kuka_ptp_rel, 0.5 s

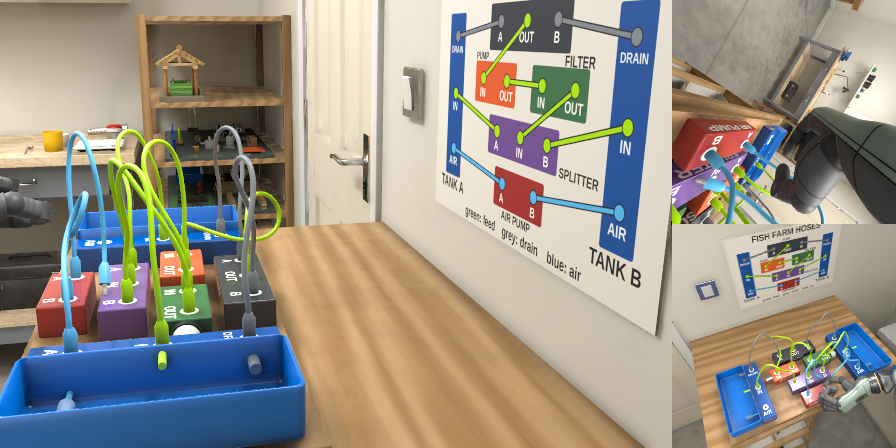R joints 18 -5 132 71 -103 -146, 473 110 149, 81 50 -31, -58 78 -25, 6, tips 22 38 129, 24 74 131, 8 52 89, -13 48 80. Torso joints 709. Base. Camera 635 -834 371, 22 94 -25, 97 -23 0

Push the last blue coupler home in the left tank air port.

PTP_REL {A1 -0.23, A2 -0.90, A3 1.23, A4 -0.79, A5 0.61, A6 0.38}
GRIP(5.8)
